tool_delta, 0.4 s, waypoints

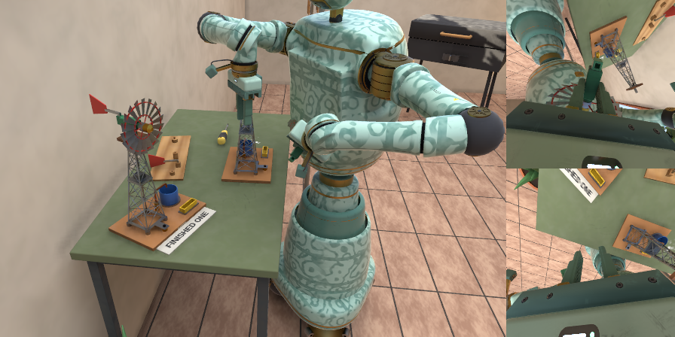R -22 423 977, -1 100 0, -44 0 90, 31. L 133 490 936, -12 57 81, -79 -55 27, 21. Base. Camera 729, 0 51 86, 100 0 0

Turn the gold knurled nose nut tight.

R500500500 L500500500500500500479 B498498500
